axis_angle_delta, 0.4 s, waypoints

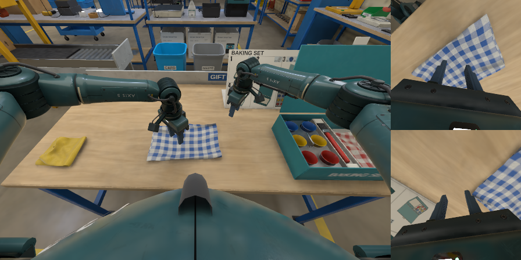R 613 -178 106, 9 1 -100, -78 62 -7, 42. L 461 75 104, -1 -1 -100, 72 69 -1, 43. Base. Head 0 49. Camera 107 0 550, 66 0 -75, 0 -100 0

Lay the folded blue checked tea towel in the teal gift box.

right rotation: -0.08 0.00 1.00 16.6; gripper: 4.5
left position: -1.4 -1.2 0.0; rotation: -0.02 0.00 -1.00 16.5
base: 0.0 0.1 0.0
head: 0.2 0.0
